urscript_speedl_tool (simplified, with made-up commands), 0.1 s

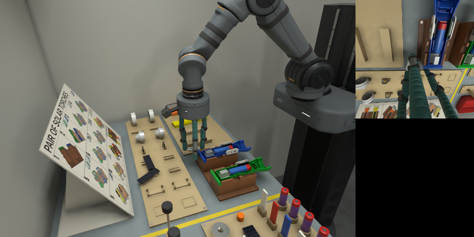R 29 474 647, 0 100 0, 89 0 -47, 54. Base. Camera 1324, -3 48 88, 100 6 0

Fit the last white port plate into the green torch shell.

speedl(in_tool([-0.122, -0.014, -0.091, 0.01, -0.01, -0.29]), a=5)
rq_move(149)
set_base([0.000, 0.000, 0.00])
